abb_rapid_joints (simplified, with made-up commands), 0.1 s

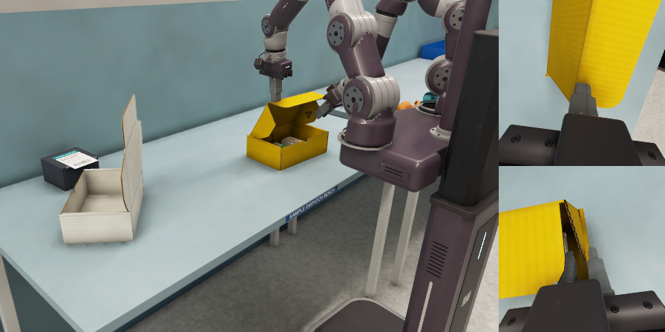R joints -24 -2 52 119 -151 32 172, 418 -93 141, 68 2 -73, 3 -100 0, 20. L joints -9 32 -13 114 8 46 -85, 450 102 222, 2 -11 -99, -100 -4 -2, 0. Torso joints 704. Base. Camera -487 1075 601, 67 -62 -42, -67 -74 3
T_ROB_R: MoveAbsJ [-23.8,-2.4,51.9,118.9,-151.3,32.3,171.8], v10, fine, tool0;
T_ROB_R: g_MoveTo 19.9;
T_ROB_L: MoveAbsJ [-9.2,31.9,-13.4,114.1,8.4,45.6,-84.6], v10, fine, tool0;
T_ROB_L: g_MoveTo 0.0;
Set_torso [704.3];
Set_base [0.0,0.0,0.0];

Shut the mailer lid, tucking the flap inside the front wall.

T_ROB_R: MoveAbsJ [-25.3,-2.2,47.0,123.1,-144.4,30.4,159.8], v200, fine, tool0;
T_ROB_L: MoveAbsJ [-9.2,32.0,-13.3,114.3,8.5,45.2,-84.5], v10, fine, tool0;
